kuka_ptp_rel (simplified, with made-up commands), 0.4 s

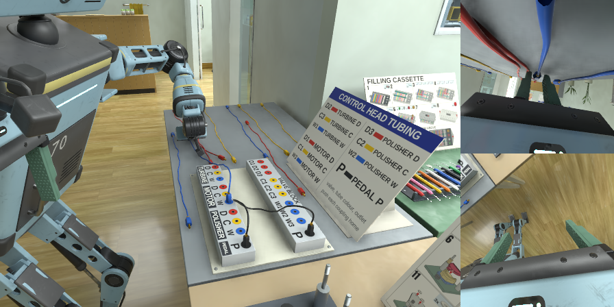R joints 160 85 -95 130 -61 115 -128, 299 -382 311, 0 0 -100, 0 -100 0, 110. L joints 118 63 -134 123 62 -111 -2, 295 482 17, -27 78 -56, -94 -33 0, 23. Torso joints 406. Base. Camera 545 -605 525, -7 88 -47, 100 8 1

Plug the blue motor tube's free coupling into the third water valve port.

L: PTP_REL {A1 0.10, A2 0.24, A3 0.06, A4 0.10, A5 -0.17, A6 0.19, A7 -0.08}
L: GRIP(0.0)
